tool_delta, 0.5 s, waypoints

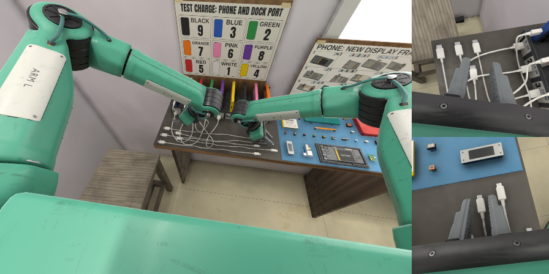R 279 593 417, 70 71 -11, -15 0 -99, 22. L -114 507 470, -61 71 35, 49 0 87, 28. Base. Camera 628, 0 81 59, 100 0 0

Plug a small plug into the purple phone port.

R490499518501500499500 L500500500 B500500500
